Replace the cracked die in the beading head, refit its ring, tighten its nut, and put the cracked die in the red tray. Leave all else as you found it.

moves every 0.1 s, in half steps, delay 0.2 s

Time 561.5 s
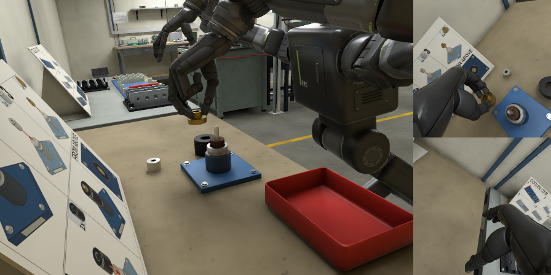C520 R481523485500600500401500483096t515488623i521606624m504606625r487607622l472604602e513500564 L492540383501600500600499506012t515468624i524440625m506441625r490458556l478459552e579506338

L455578467e487504503
L472594480e489506501
L488588492e494504500
L498576499e494506500
L503558503e496502501
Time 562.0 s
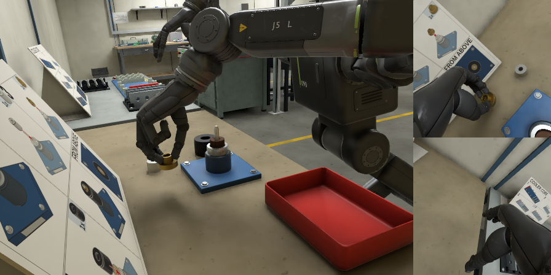C520 R481522485500600500401500483096t515488623i521606624m504606625r487607622l472604602e513499564 L481560375501600500600499506013t515468624i524440625m506441626r490458556l478458551e575507339

L503536503e498496501
L501518502e498496501
Le498496501
hold
hold
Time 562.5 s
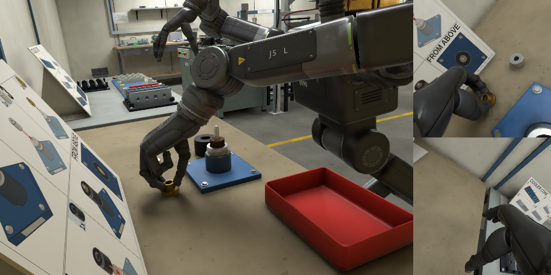C520 R481523485500600500401500483096t515488623i521606624m504606625r487607622l472604602e513499564 L481569375500600500600500506013t515469624i524441625m506442626r490458556l478458551e574506339

hold
L502500501500498500500t500488497i499507498m500507497
Lt500496499i500502499m500502499
L502498501500498500500t500501500i500499500m500499500
L502494501i500498500m500498500
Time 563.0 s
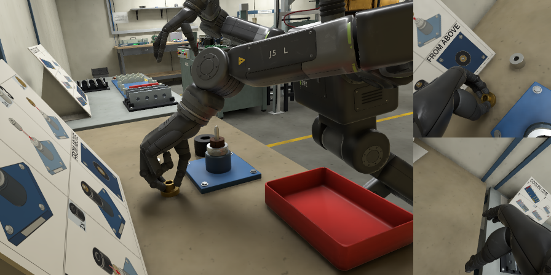C520 R481523485500600500401500483096t515488623i521606624m504606625r487607622l472604602e513499564 L481570375500600500600500507013t515470624i524441625m507442625r490458556l478458551e574506339

L501476502t500501500i499498500m500498500
L501454502t500502500i500498500m500497500
L501424502t500505500i500494500m500493500r500501502l500501501
L505404504t500511500i500488500m500487500r500503503l501502503
L515396512t500512500i500487500m500486500r500501506l501502505
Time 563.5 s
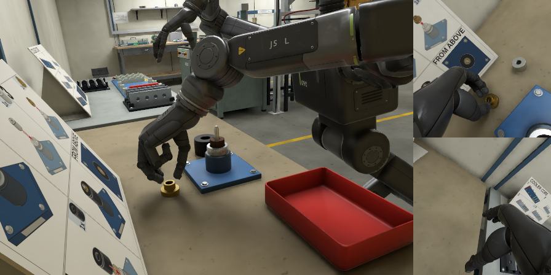C520 R481523485500600500401500483096t515488623i521606624m504606625r487607622l472604602e513499564 L481561375500600500600500507021t515472624i524437625m506437626r490458556l478459551e575504340

L531402523t500508500r500501504e518478503
L554426539
L573450553500502500500i499498500r500499504l500500502
L583474562
L583492562l500500502
